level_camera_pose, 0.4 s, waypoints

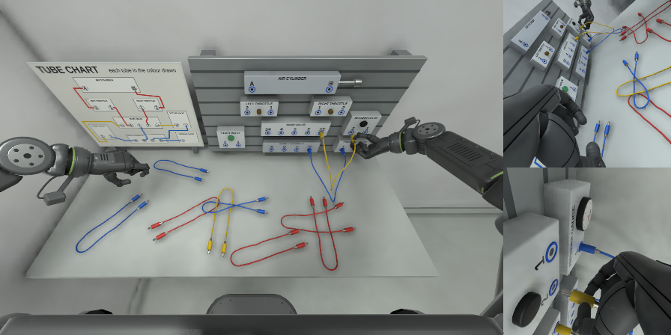R 346 462 489, -85 1 53, 0 100 -3, 1, tips 14 29 90, 15 48 91, 6 38 53, -8 36 48, -18 35 43. L -306 419 291, 7 98 16, -87 14 -47, 14, tips 14 -21 91, 14 -58 91, 5 -36 63, -8 -34 56, -18 -33 50. Base. Head 0 52. Camera 614, 0 78 62, 100 0 0
R587616372415501553500600497001t500500500i500500500m500500500r500500500l500500500 L424605323507598516413514453014t500500500i500500500m500500500r500500500l500500500 B500500500 E500500

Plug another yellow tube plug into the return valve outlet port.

R587616374415502553500600496000t502515493i503486491r500499501 L423605323507598516413514453015t500501500r500500499l501500499 E500499
